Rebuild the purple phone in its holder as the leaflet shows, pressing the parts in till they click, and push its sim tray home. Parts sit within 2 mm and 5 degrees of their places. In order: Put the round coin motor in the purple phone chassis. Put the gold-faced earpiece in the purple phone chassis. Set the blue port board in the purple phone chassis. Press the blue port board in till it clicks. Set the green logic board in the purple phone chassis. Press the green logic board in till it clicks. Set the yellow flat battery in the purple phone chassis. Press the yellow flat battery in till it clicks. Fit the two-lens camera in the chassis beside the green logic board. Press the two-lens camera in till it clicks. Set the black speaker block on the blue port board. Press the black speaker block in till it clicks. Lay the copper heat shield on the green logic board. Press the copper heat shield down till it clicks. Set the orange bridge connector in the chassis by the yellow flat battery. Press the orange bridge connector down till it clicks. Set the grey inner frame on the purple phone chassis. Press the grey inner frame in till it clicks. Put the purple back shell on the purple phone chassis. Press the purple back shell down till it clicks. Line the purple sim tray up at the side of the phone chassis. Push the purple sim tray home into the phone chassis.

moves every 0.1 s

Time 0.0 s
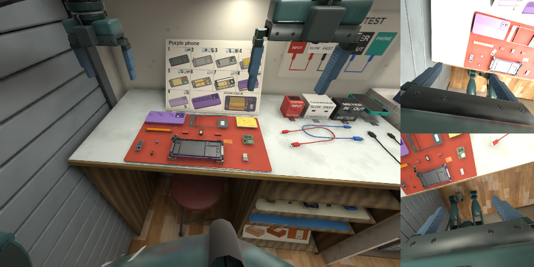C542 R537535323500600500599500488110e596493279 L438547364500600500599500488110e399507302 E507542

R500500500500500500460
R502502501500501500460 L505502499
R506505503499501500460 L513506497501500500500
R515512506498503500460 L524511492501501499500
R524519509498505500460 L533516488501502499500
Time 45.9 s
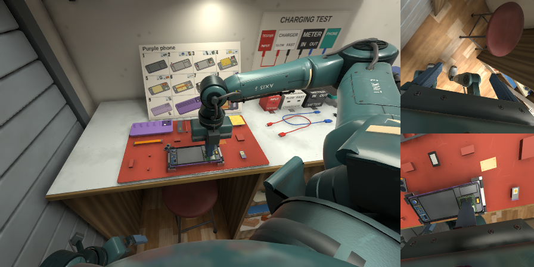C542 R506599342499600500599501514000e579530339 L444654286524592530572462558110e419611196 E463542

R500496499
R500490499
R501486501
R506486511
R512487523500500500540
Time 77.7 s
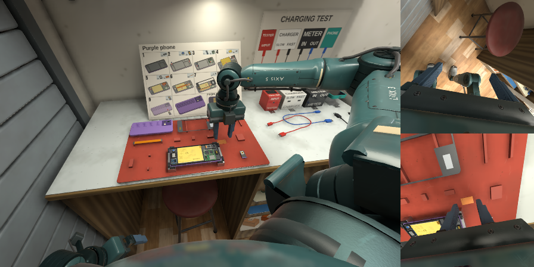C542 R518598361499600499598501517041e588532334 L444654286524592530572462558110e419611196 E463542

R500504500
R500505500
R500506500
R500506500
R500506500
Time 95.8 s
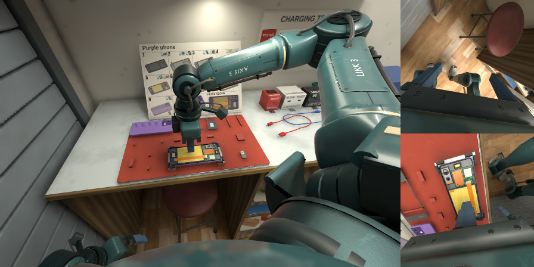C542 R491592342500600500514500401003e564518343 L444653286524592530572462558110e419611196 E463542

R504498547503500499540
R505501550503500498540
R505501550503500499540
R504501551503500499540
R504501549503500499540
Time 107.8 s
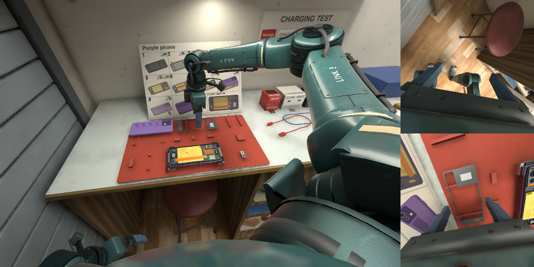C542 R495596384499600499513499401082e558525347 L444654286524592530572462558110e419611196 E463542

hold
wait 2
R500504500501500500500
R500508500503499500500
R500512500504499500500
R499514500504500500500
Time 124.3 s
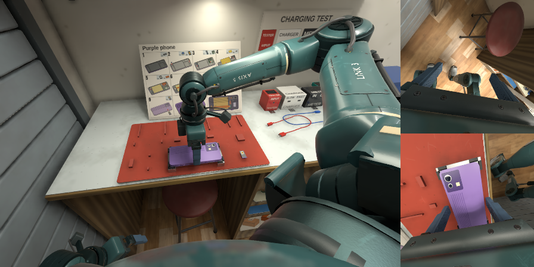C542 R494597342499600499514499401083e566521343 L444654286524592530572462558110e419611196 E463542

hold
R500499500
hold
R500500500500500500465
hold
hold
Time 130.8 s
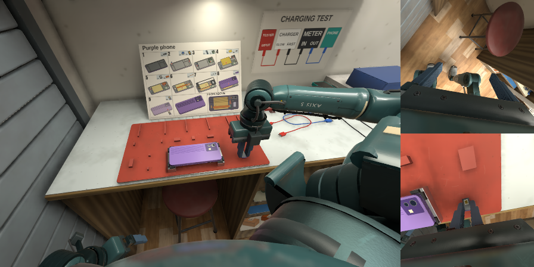C542 R534603344500600499599501514015e604543318 L444653286524592530572462558110e419611196 E463542

R499489499
R494481496
R486478492
R474484486
R464493480
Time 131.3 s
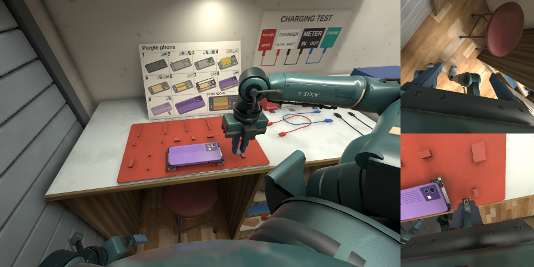C542 R526594339500600499599500514015e601540322 L444653286524592530572462558110e419611196 E463542

R459499476500500501500
R459501476
R465507480500501501500
R473513485e469486520
R485514491
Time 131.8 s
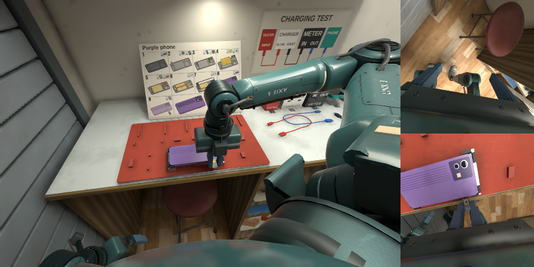C542 R509597329499600500599501513015e583529337 L444653286524592530572462558110e419611196 E463542

R494512496
R499507499
hold
hold
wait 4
R500500501
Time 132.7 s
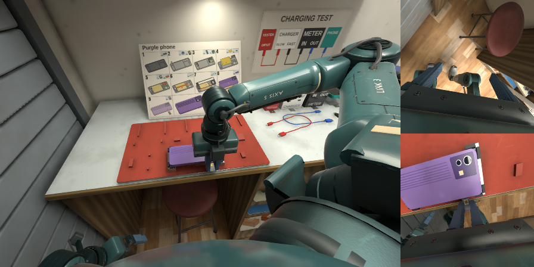C542 R507600328499600500599501513015e581529338 L444653286524592530572462558110e419611196 E463542

R499500503
R499500505500500499500
R499500505
R499500504
R500500503
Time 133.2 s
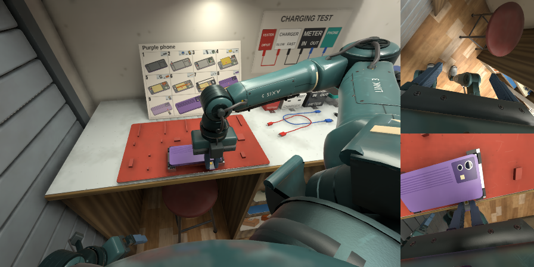C542 R507600330500600500599500513015e580529339 L444653286524592530572462558110e419611196 E463542

R500500503
R499500504
R499500503
hold
R500500501
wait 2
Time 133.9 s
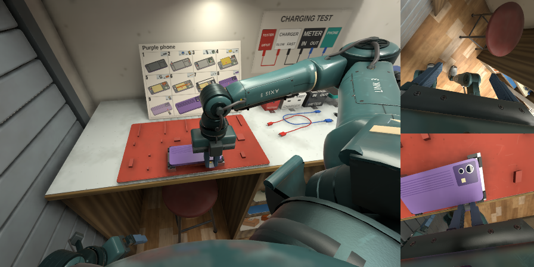C542 R507600332500600499599500514015e580529339 L444653286524592530572462558110e419611196 E463542

R500500501500500500504
hold
hold
hold
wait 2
R500494500
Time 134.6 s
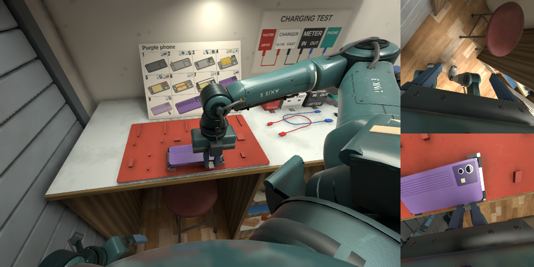C542 R507600332500600499599500514019e580529339 L444653286524592530572462558110e419611196 E463542

R500489497501500501500
R501492486
R503500478500500500481
R503508483
R501512493
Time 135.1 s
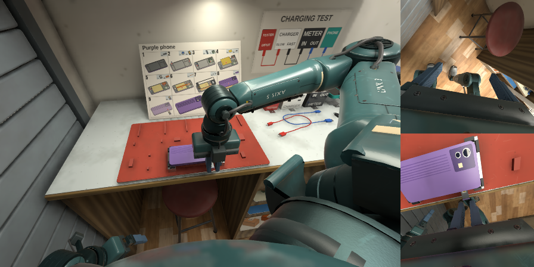C542 R508598325499600500599501514009e580529338 L444653286524592530572462558110e419611196 E463542

R500509499
R500503500
hold
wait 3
R500500501
R500500504
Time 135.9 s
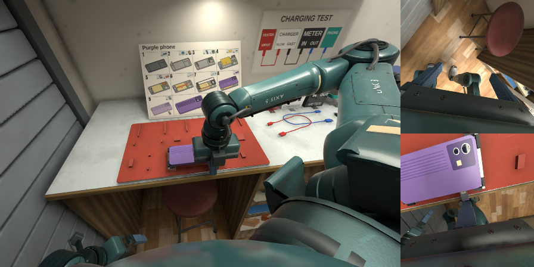C542 R508600325499600500599501514000e580530339 L444653286524592530572462558110e419611196 E463542

R499500506
R499500506
R499500507
R499500506
R499500506
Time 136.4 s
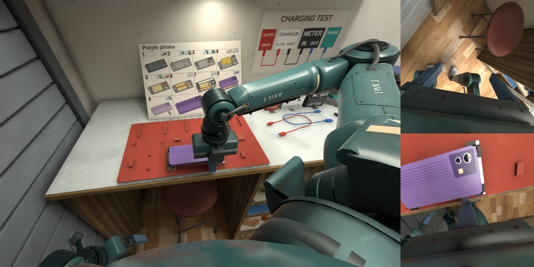C542 R507600328499600500599501514000e580530339 L444653286524592530572462558110e419611196 E463542

R499500506500499500500
R499500505
R499500504
R499500504
R500500504
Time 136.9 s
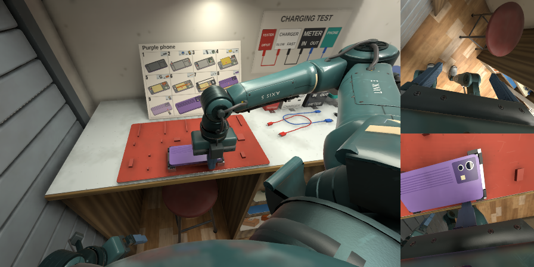C542 R507600331499600500599501515000e580530339 L444653286524592530572462558110e419611196 E463542

R500500503
R500500503
hold
hold
R500500497
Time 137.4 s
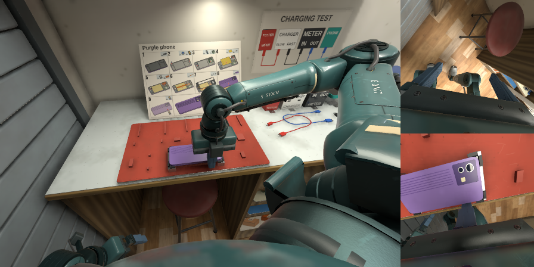C542 R507600331499600499599501515000e580530339 L444653286524592530572462558110e419611196 E463542

R501498493e500496500
R502486491e503494498
R500472493e504492497
R496462498e500487497
R490458503
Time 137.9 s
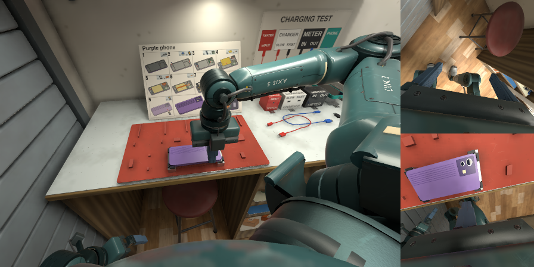C542 R506588329499600500599501514000e581526338 L444654286524592530572462558110e419611196 E463542

R484458508500500500500
R480460511500500500540
R481464511500500500540
R483470509500500500540
R488479507500500500540
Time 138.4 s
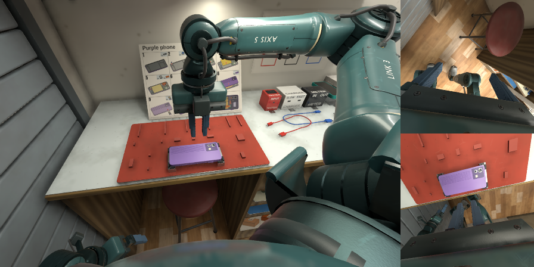C542 R497569334499600500599501515023e573517340 L444653286524592530572462558110e419611196 E463542

R493487504500500500540e493490500
R497494502500500500540
R499498501500500500540
R500501500500500500540
R500501500500500500540
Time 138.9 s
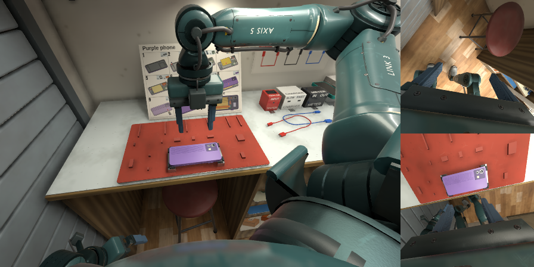C542 R496567334499600500599501514063e571515340 L444654286524592530572462558110e419611196 E463542

R500500500500500500540
R500500500500500500538
hold
hold
hold
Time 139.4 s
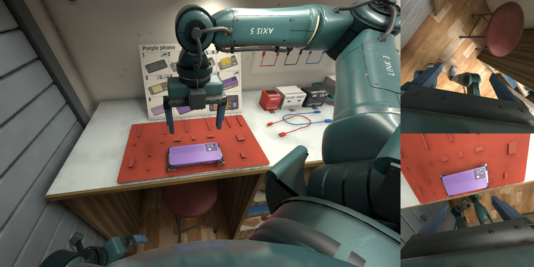C542 R496567334499600500599501514108e571515340 L444654286524592530572462558110e419611196 E463542

hold
hold
hold
hold
hold
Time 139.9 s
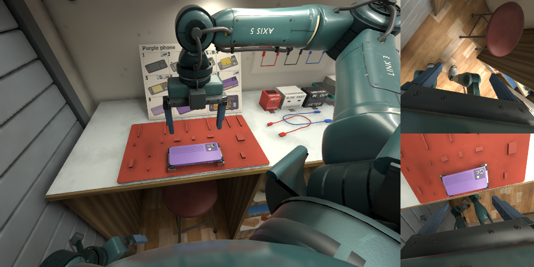C542 R496567334499600500599501514110e571515340 L444654286524592530572462558110e419611196 E463542

hold
hold
hold
hold
hold
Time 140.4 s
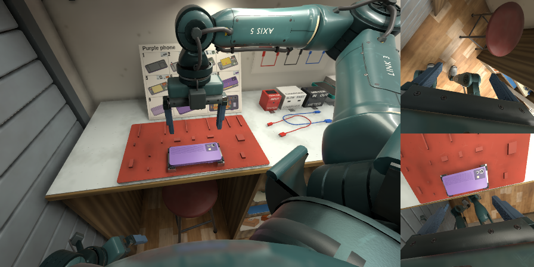C542 R496567334499600500599501514110e571515340 L444654286524592530572462558110e419611196 E463542

done
